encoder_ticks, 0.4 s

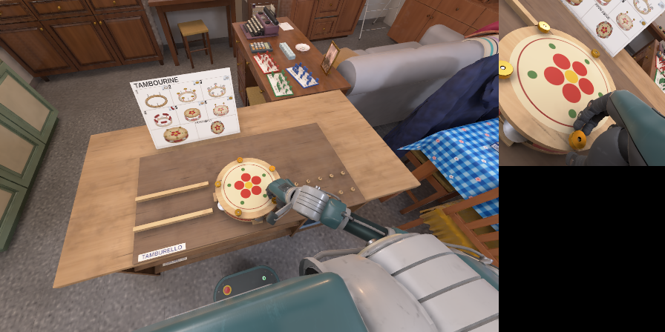R joints -19 52 -22 132 12 -57 38, 343 -183 79, 0 -2 -100, 97 22 0, 29, tips 15 25 124, 23 68 125, 6 69 125, -10 41 61, -22 40 55. Torso joints 815. Base. Camera 117 -24 723, 52 -14 -84, -27 -96 0
1830,2637,1803,3547,2189,1394,2477,29,15,25,124,23,68,125,6,69,125,-10,41,61,-22,40,55,815,0,0,2048

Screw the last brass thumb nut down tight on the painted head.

2080,2847,1575,3445,2712,1640,1898,29,15,24,124,23,69,125,6,69,125,-10,41,64,-21,39,59,815,0,0,2048
